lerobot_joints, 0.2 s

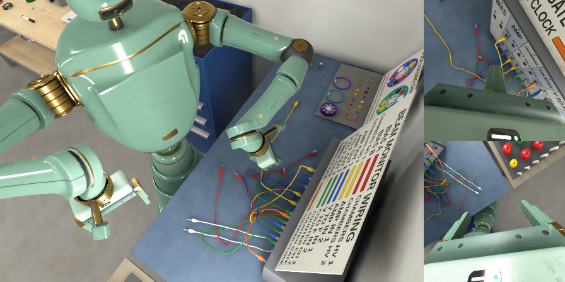R joints 119 48 -100 109 -109 115 -159, 419 -223 405, 0 0 -100, 0 -100 0, 110. L joints 85 35 -99 110 109 -133 12, 447 231 213, 20 48 -85, 92 -39 0, 0. Torso joints 430. Base. Camera 749 -115 993, -52 23 -82, 55 83 -11
{"right_j1.pos": 119.5, "right_j2.pos": 48.4, "right_j3.pos": -100.3, "right_j4.pos": 108.7, "right_j5.pos": -108.6, "right_j6.pos": 114.5, "right_j7.pos": -158.6, "right_grip.pos": 100, "left_j1.pos": 85.0, "left_j2.pos": 35.1, "left_j3.pos": -98.7, "left_j4.pos": 109.8, "left_j5.pos": 109.0, "left_j6.pos": -133.3, "left_j7.pos": 11.6, "left_grip.pos": 0, "t1.pos": 430.3, "forward.pos": 0.0, "left.pos": 0.0, "turn_left.pos": 0.0}

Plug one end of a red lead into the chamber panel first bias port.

{"right_j1.pos": 119.5, "right_j2.pos": 48.4, "right_j3.pos": -100.3, "right_j4.pos": 108.7, "right_j5.pos": -108.6, "right_j6.pos": 114.5, "right_j7.pos": -158.6, "right_grip.pos": 100, "left_j1.pos": 87.7, "left_j2.pos": 34.5, "left_j3.pos": -101.1, "left_j4.pos": 107.2, "left_j5.pos": 115.1, "left_j6.pos": -133.0, "left_j7.pos": 19.4, "left_grip.pos": 0, "t1.pos": 430.2, "forward.pos": 0.2, "left.pos": 0.1, "turn_left.pos": 0.0}
